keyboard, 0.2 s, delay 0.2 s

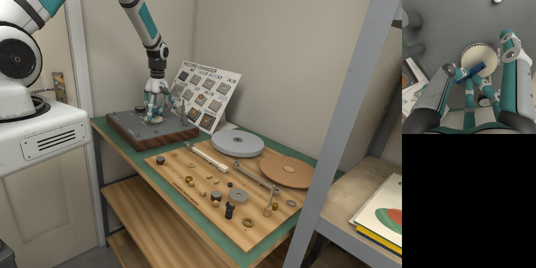R -165 347 980, 0 100 0, -88 0 47, 12, tips 0 -12 144, 89 -29 145, 7 13 146, -7 13 146, -94 -31 143. Base. Camera 436, 3 41 91, 100 -8 0

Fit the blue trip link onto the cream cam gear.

> a1 w3 x11
